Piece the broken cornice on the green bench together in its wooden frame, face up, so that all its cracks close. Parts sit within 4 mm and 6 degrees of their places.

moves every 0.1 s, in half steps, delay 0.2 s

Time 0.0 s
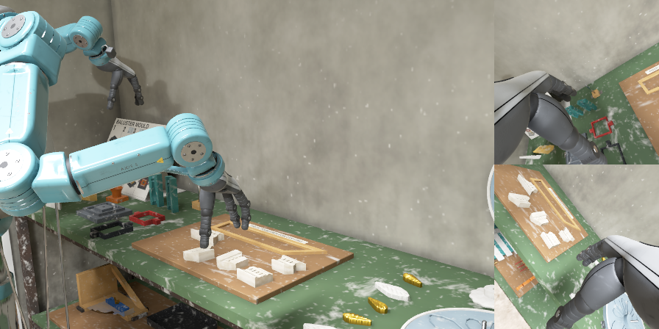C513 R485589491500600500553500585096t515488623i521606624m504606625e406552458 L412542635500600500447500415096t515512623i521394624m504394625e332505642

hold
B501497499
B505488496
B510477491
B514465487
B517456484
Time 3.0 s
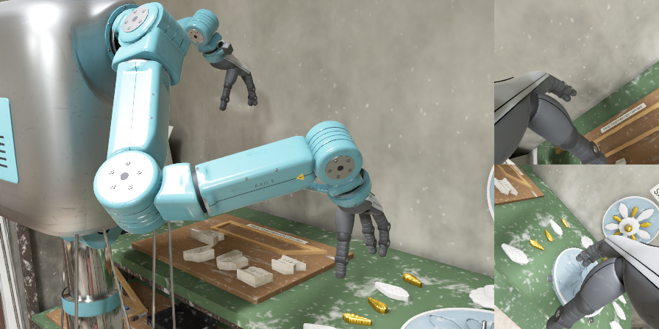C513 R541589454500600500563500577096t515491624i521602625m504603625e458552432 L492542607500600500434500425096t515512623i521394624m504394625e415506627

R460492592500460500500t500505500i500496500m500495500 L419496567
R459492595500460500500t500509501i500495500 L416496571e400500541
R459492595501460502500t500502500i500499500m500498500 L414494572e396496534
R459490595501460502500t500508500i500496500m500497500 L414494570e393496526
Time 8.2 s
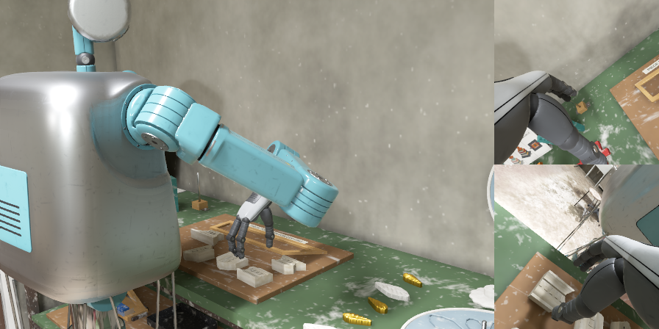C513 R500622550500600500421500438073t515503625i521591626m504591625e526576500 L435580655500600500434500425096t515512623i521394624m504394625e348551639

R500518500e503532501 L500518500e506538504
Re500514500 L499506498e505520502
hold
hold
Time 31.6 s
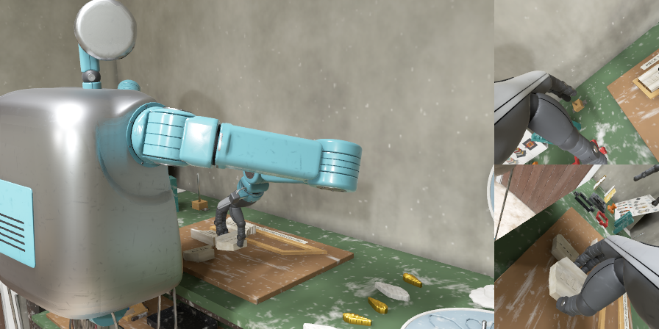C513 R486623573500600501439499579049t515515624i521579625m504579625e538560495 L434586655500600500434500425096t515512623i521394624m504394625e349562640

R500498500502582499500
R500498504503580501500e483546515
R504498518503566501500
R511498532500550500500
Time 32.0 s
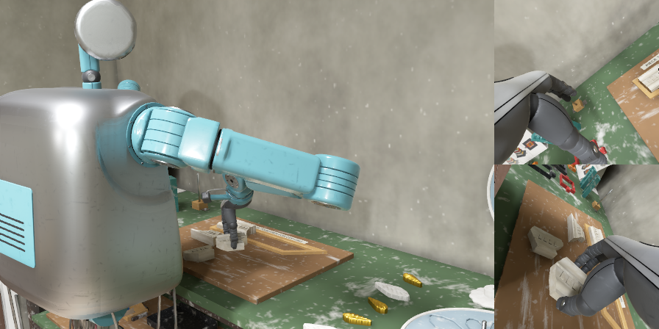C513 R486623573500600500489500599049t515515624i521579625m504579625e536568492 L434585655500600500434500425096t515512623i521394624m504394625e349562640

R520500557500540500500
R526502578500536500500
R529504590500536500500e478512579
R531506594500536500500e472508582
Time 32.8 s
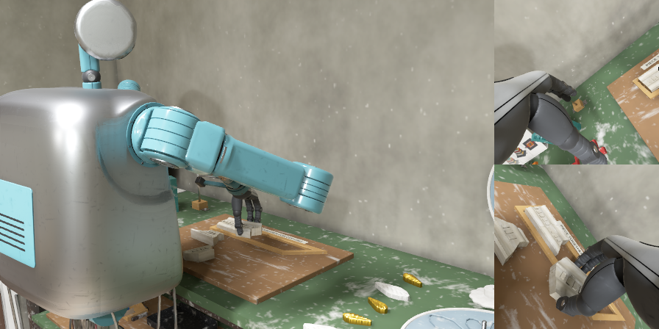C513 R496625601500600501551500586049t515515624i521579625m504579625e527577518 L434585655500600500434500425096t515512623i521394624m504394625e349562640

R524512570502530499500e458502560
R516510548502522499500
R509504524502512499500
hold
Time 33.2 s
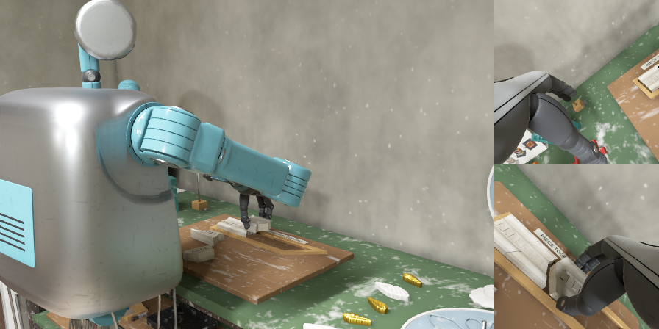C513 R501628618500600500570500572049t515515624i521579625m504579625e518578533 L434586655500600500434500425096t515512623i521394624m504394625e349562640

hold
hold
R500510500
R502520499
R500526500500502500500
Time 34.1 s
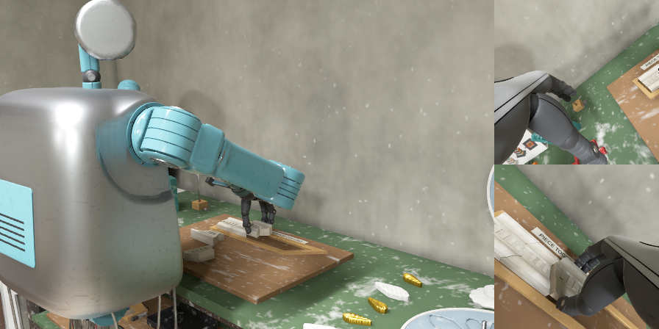C513 R502633620500600501573499569049t515515624i521579625m504579625e514580535 L434586655500600500434500425096t515512623i521394624m504394625e349562640

hold
R500504500
R500502500
hold
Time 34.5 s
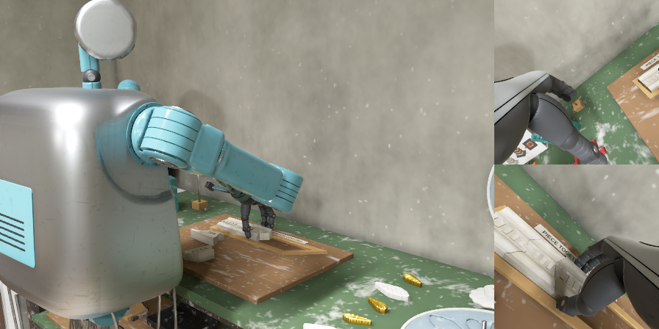C513 R502635620501600501573498569049t515515624i521579625m504579625e514581535 L434586655500600500434500425096t515512623i521394624m504394625e349562640

hold
R500502500t500508499i500495499m500497499 L506508488500508500500t500495501i500505501m500506500
Rt500499500i500499500m500499500 L511516473500518500500t500489501i500511501m500511500
R500502500i500501500m500501500 L517522461500528500500t500489501i500513501m500512500
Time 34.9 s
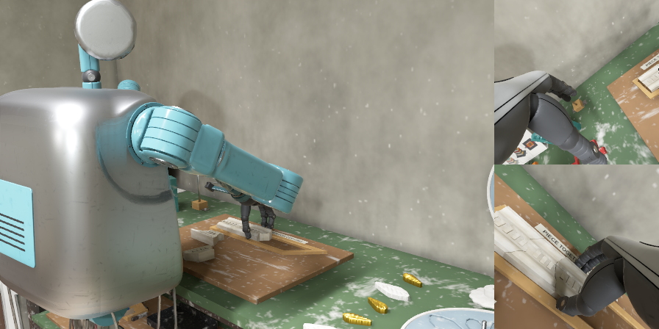C513 R502636620501600501573498569049t515515624i521579625m504579625e513581535 L434585655500600500434500425096t515512623i521394624m504394625e349562640

R500500500 L521524455500536500500t500495500i500505500m500505500
R500486500498500501500t500499500i500501500m500501500 L522526452500540500500t500496500i500503500m500505500
R500466500 L522528452500538500500t500490501i500505500
R500442500498500501500t500493500i500506500m500506500e514470507 L521528450500538500500t500498500i500501500m500502500
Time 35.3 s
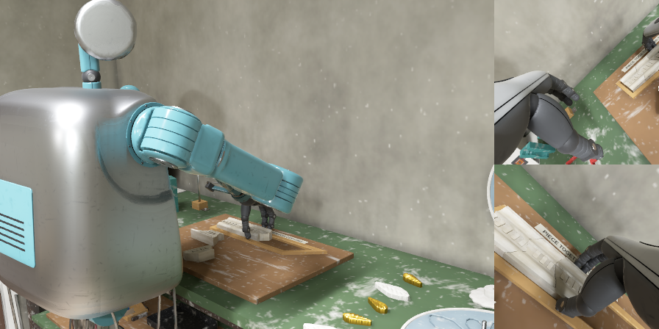C513 R502636620501600501573499569052t515513624i521580625m504580625e513581535 L438590648500600500421500439080t515501624i521407626m504406625e349564639

R500426500498498501500t500489500i500511500m500511500e518462509 L523528449499538498500t500491500i500505500m500503500
R502408499498498501500i500509500e518456509 L522528452499540498500t500503499i500499500m500501500
R504402494498498501500t500495500e520458506 L522528452498540501500m500499500
R519416471e533464482 L522526452500538500500m500499500
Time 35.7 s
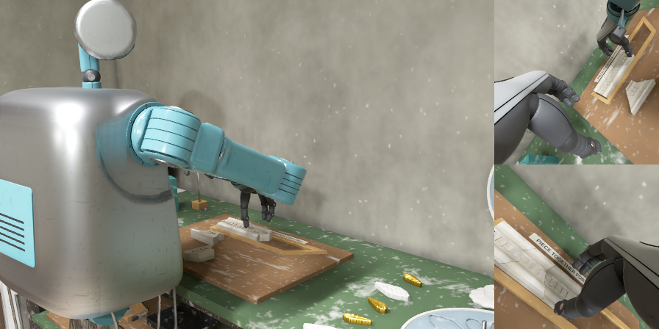C513 R502625620500600500572500569064t515507625i521587625m504586626e516576536 L442595637500600501407500463070t515495625i521410626m504409625e350567639

R539438446500498500500 L522528452500538500500t500502500
R553464426500496500500 L521526450500538500500
R557488415 L523526449498538501500
R558500413498498501500 L522528452500538500500
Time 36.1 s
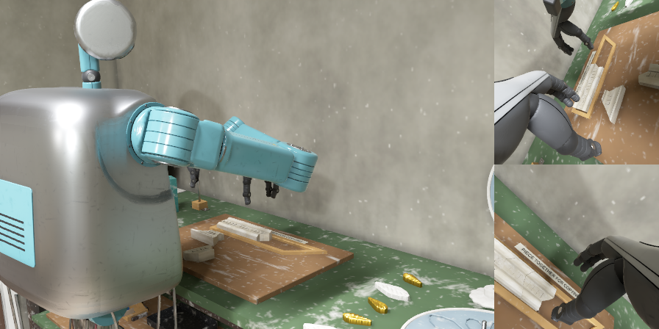C513 R506607614500600500571500570074t515502625i521591625m504591625e523569532 L447601627500600501400500492074t515498624i521409626m504409625e354571638

R559502414498498501500e541492403 L522528452500538500500
R561502414e536486399 L522528452500538500500
R561502414500498500500e528484396 L522526452500540500500
R561502414500498500500 L522526452500538500500
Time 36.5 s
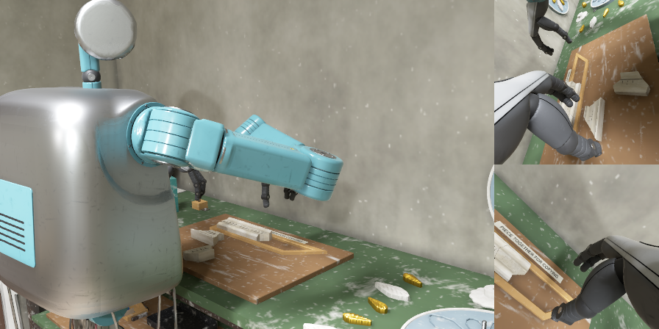C513 R518606596500600500570500572074t515502625i521591625m504591625e533568513 L451607617500600500402500520074t515498624i521409626m504409625e360576638

R558502413498496501500 L521526450500538500500
R559500414 L521528450498538501500
R559500414500498500500 L520528453498538501500
R559502414500498500500 L521530455500538500500
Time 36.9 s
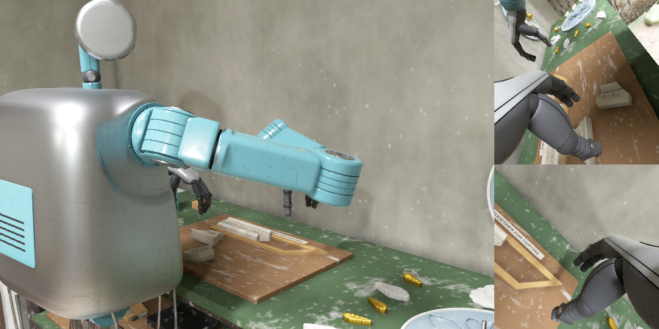C513 R531606578500600500568500573074t515502625i521591625m504591625e537565490 L456613606500600501412500547074t515498624i521409626m504409625e368580637

R555504421 L521532455500540500500
R541510441500498500500 L519534456499540498500
R525514464 L518536458499536498500
R510512484 L515534466500530500500
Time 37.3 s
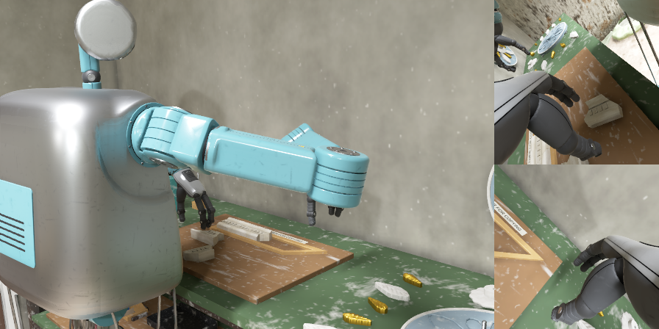C513 R543607560500600500567500574074t515502625i521591625m504591625e535558468 L460620596499600500429500570074t515498624i521409626m504409625e378584635

L511528473500524500500
L507516486
L502506495500504500500
hold
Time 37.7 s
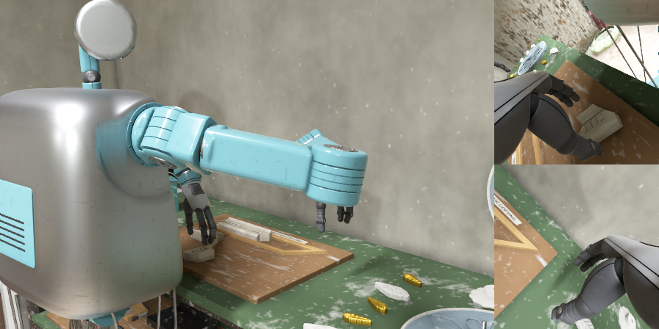C513 R546609555500600500567500575074t515502625i521591625m504591625e534556463 L463626589500600500447500585074t515498624i521409626m504409625e386587632

hold
L500510500t500497500i500502500m500502500
L500524500t500496500i500501500m500501500
L500534500497500499500t500491500i500504500m500503500
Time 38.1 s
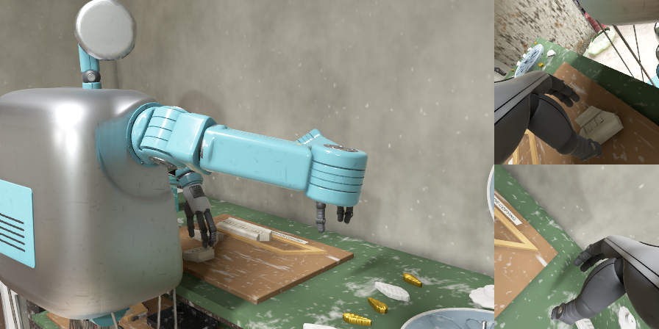C513 R546609555500600500567500575074t515502625i521591625m504591625e534556463 L464627588500600500448500586074t515498624i521409626m504409625e387587632

L500536500t500496500m500505500
L500530500t500492500i500508500m500510500
L500518500t500490500i500511500m500512500
L499508498t500495500i500511500m500510500
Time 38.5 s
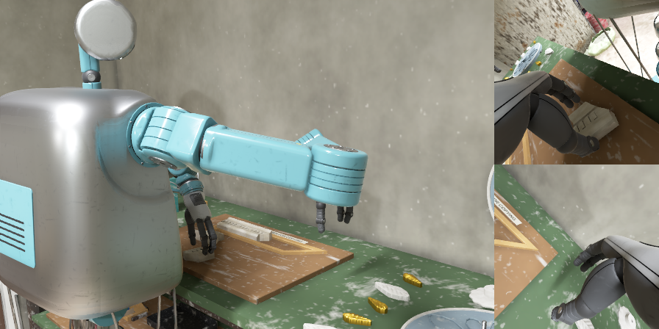C513 R546609555500600500567500575074t515502625i521591625m504591625e534557463 L464633588500600499448501585064t515491624i521413626m504412625e385590630

Lt500502500i500505500m500501500
L500502500t500495500i500501500m500501500
Lt501487499i500503499m500501499
L500500500t501482498i500507499m500504499
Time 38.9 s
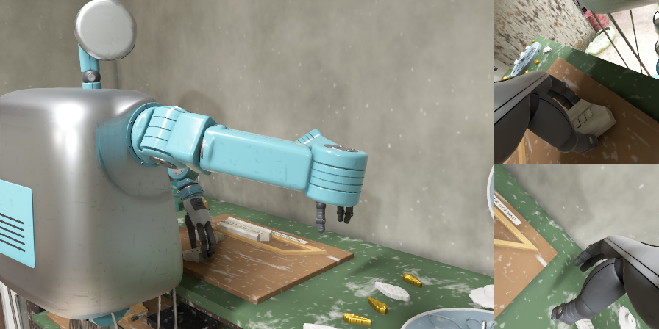C513 R546609555500600500567500575074t515502625i521591625m504591625e534556463 L464636588501600499448501586052t515488624i521422626m504422626e385591629

L500490500i500509499m500505499
L500480500t501484498i500511499m500508499
L500470500
L500468500498498501500
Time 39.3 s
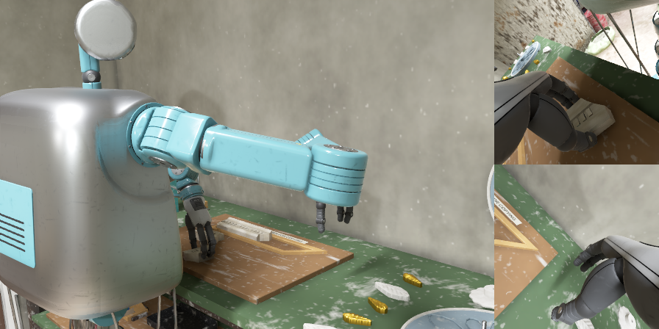C513 R546609555500600500567500575074t515502625i521591625m504591625e534557463 L464635588500600499448501586050t516485624i521421626m504420625e385591630

L500468500498492501500
L501472502500482500500
L500484500500462500500
L500496500500444500500
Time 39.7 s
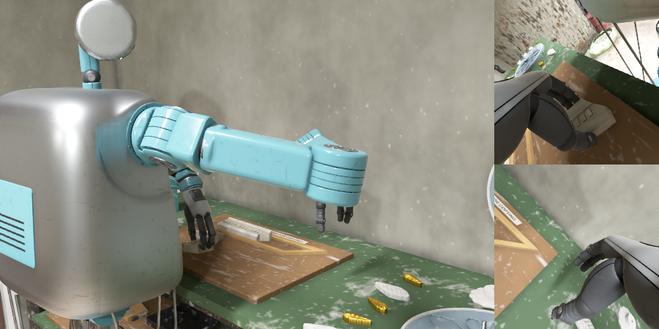C513 R546609555500600500567500575074t515502625i521591625m504591625e534557463 L464629588500600498446502584049t516485625i521422626m504421626e386589631

R500500500 L500500500500422500500
L500500500500406500500
L501498497499406498500
L502498499499416498500
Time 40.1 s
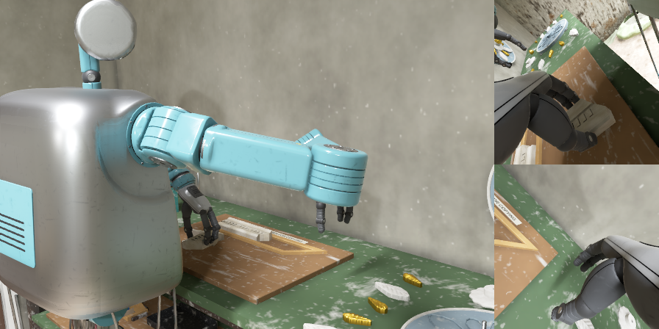C513 R546609555500600500567500575074t515502625i521591625m504591625e534557463 L464627588500600499418501557049t516485625i521422626m504421626e379591630

L516498506500434500500
L534496515500452500500
L560496525500460500500
L582496534500462500500
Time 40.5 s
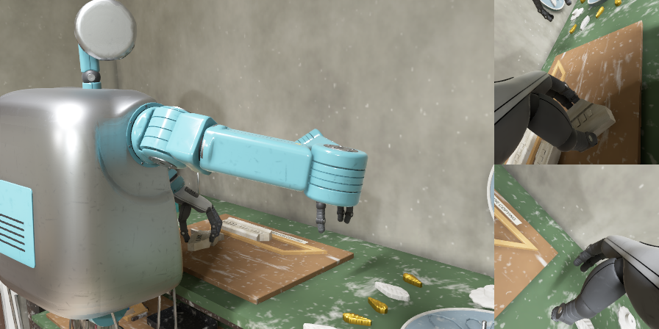C513 R546609555500600500567500575074t515502625i521591625m504591625e534557463 L465627588502600499400502501049t516485625i521422626m504421626e378600622

L597496541501462502500
L602496542502462499500
L604500542502464499500
L602502542502464499500
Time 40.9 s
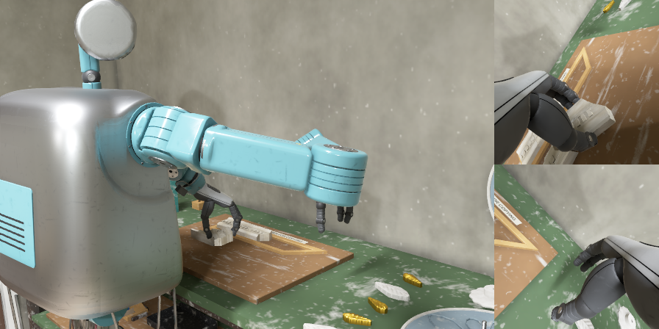C513 R546609555500600500567500575074t515502625i521591625m504591625e534557463 L481626595501600499404501472049t516485625i521422626m504421626e393601616

L600504543500462500500e588468467
L593506538500464500500e585456473
L571506528502470499500e566454486
L547506520502476499500e545460496
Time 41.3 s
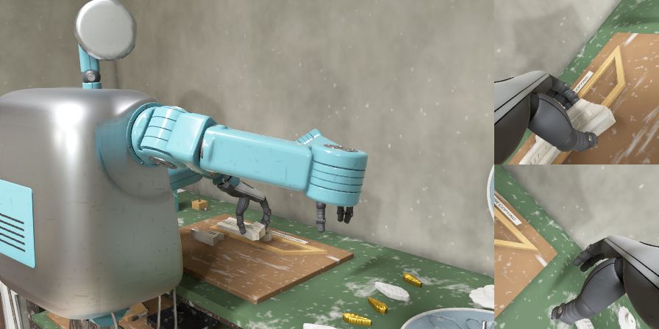C513 R546609555500600500567500574074t515502625i521591625m504591625e534556463 L502627604501600500415501447049t516485625i521422626m504421626e412597609

L523502511501486497500e522478500
hold
hold
hold
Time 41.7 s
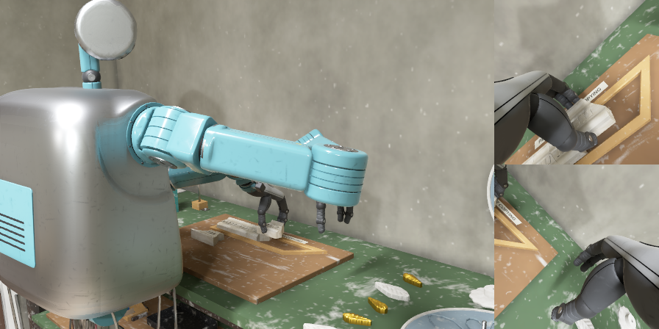C513 R546609555500600500567500575074t515502625i521591625m504591625e534556463 L513628608501600500426501432049t516485625i521422626m504421626e423589607

L500508500
L498518501501502502500e498496505
L498524501e497494508
L497524504e497496508
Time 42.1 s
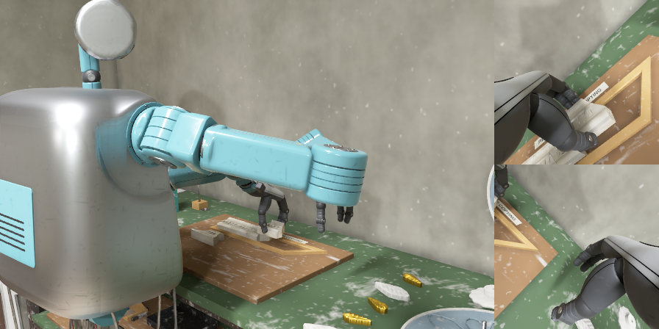C513 R546609555500600500567500575074t515502625i521591625m504591625e534556463 L513628608502600500426502432049t516485625i521422626m504421626e423589607

L499522503e498498505
L499518503e499496507
L500510500e501494506
L498506501e502492508
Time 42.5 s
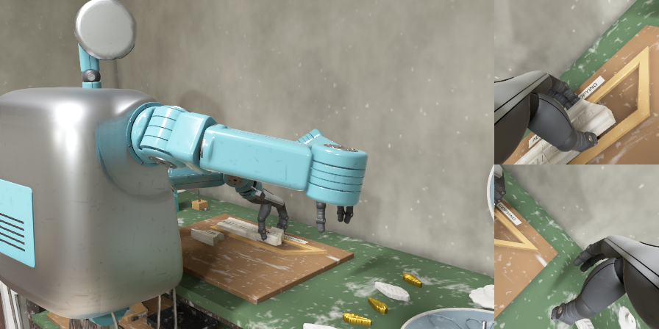C513 R546609555500600500567500575074t515502625i521591625m504591625e534556463 L513633609501600501426501433049t516486625i521422626m504422626e422588609

Le502490508
L501502502
L500502500
hold
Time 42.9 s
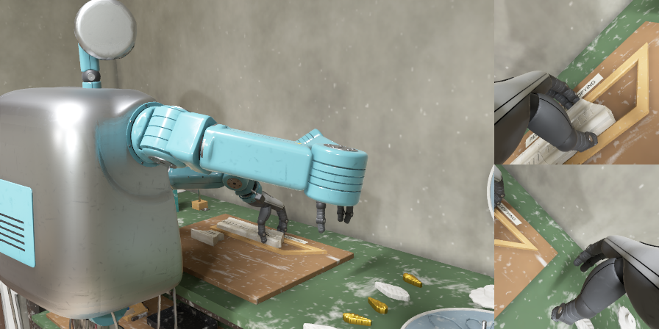C513 R546609555500600500567500575074t515502625i521591625m504591625e534556463 L513635609501600501426501433049t516486625i521422626m504422626e422587610

Lt500483497i499510498
hold
L500500500t500487498i499507499m500505499
L500502500t500496500i500502500m500502500e503492507
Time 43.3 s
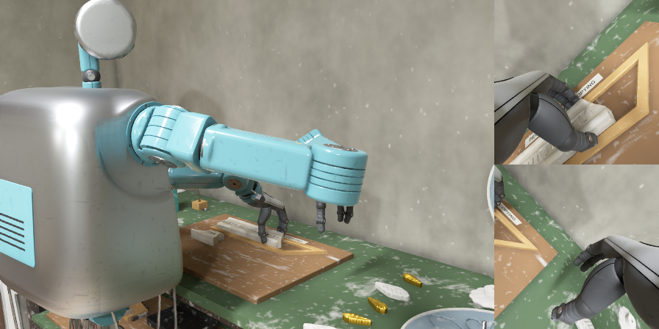C513 R546609555500600500567500575074t515502625i521591625m504591625e534556463 L513635609501600501426501433049t516486625i521422626m504422626e422587610

Lt500501500i501499500m500499500e502488510
Lt500501500i501499500m500499500
L500498500
L500484500t500501500i500499500m500499500
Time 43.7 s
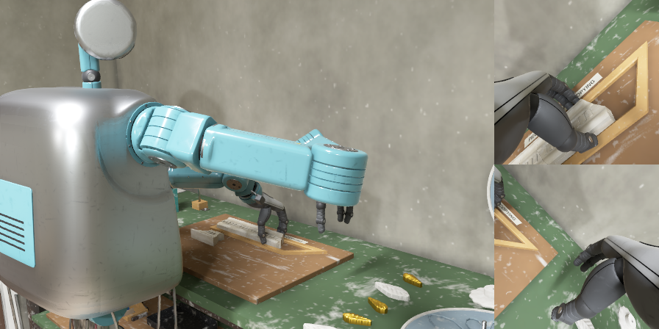C513 R546609555500600500567500575074t515502625i521591625m504591625e534556463 L513636609501600501426501433051t516487625i521421625m504421626e423585611

L498466501t500503500i500496500m500496500
L485452505499504503500t500508500i500491500m500491500
L467448509499508503500t500510500i500489500m500489500
L443462516498518501500t500507500i500493500
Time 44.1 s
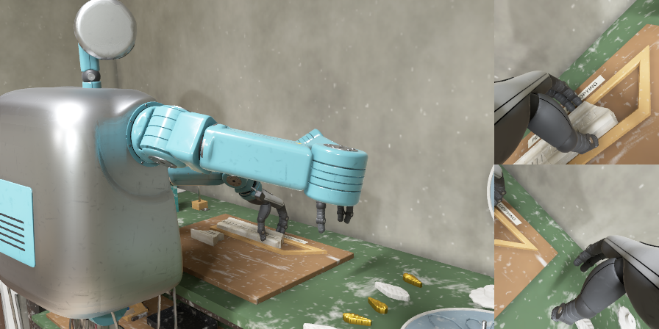C513 R546609555500600500567500575074t515502625i521591625m504591625e534556463 L513632609501600501426501433055t516489625i521419625m504419626e423584613

L423482519500530500500e420502564
L413498521500536500500
L413502521499538503500
L413502521499538503500
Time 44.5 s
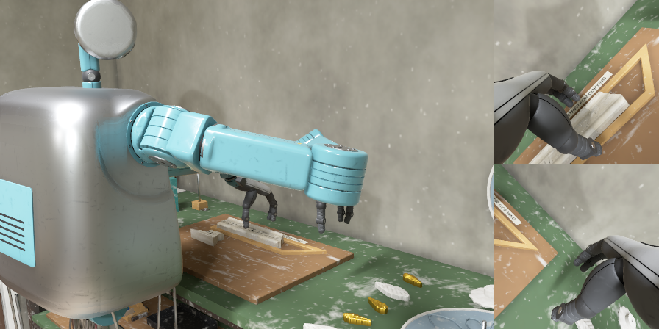C513 R546609555500600500567500575074t515502625i521591625m504591625e534556463 L502624612501600500418501443074t516498625i522409626m504408626e412584623

L413502521500538500500
L411504522498536501500
L417504521498536501500
L439510516498538501500
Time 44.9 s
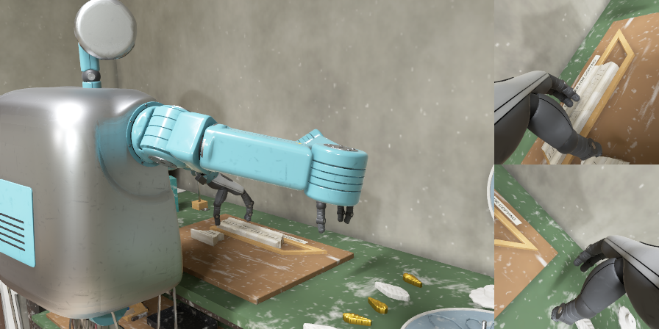C513 R546609555500600500567500575074t515502625i521591625m504591625e534556463 L483625617500600501405501468075t516498625i522409626m504408626e391583633

L463516511500540500500
L483514506501552502500
L495506503499570503500e505460520
L501500502498582501500
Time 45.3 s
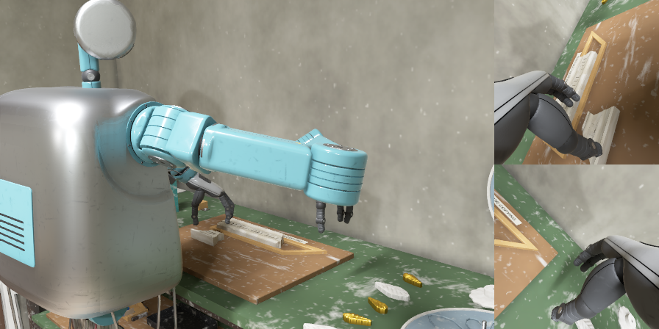C513 R546609555500600500567500575074t515502625i521591625m504591625e534556463 L470626620501600500400501495075t516498625i522409626m504408626e375579638

L501498502500588500500
L502500499500596500500
L501500497500600500500
L501498497499602498500
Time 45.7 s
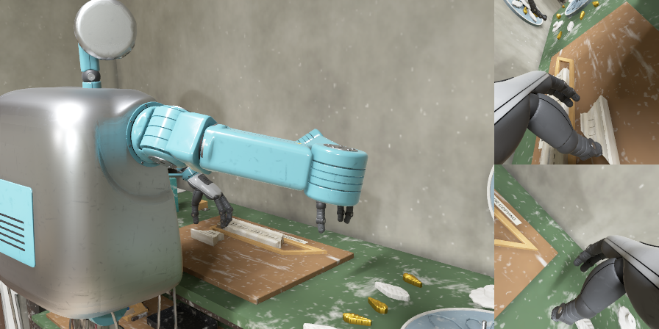C513 R546609555500600500567500575074t515502625i521591625m504591625e534556463 L469627621500600500413499549075t516498625i522409626m504408626e378572641

L500498500500604500500
L500500500500604500500e601482474
L501500497500602500500
L500500500500602500500e597470463
